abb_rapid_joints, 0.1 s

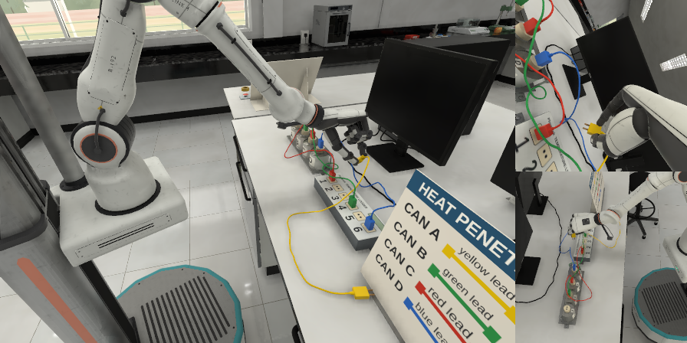R joints 20 21 119 12 -25 -32, 695 -247 163, 30 -49 -82, 95 11 29, 8, tips 22 46 177, 22 87 179, 10 64 90, -15 61 80, -31 59 73. Torso joints 533. Camera 75 -687 590, 42 71 -56, 85 -53 -4
MoveAbsJ [19.7,20.9,119.4,11.9,-25.1,-32.4], vmax, fine, tool0;
g_MoveTo 8.4;
Set_thumb [21.5,45.7,177.0];
Set_index [22.5,86.8,178.6];
Set_middle [9.6,64.0,90.1];
Set_ring [-14.6,61.0,80.4];
Set_little [-30.9,59.5,73.1];
Set_torso [533.2];

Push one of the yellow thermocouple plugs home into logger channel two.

MoveAbsJ [21.8,20.5,123.7,-1.7,-37.7,-26.5], vmax, fine, tool0;
g_MoveTo 0.0;
Set_thumb [22.5,60.7,173.0];
Set_index [24.5,72.8,174.6];
Set_middle [9.6,63.9,88.9];
Set_ring [-15.0,61.3,79.7];
Set_little [-30.9,59.5,72.1];
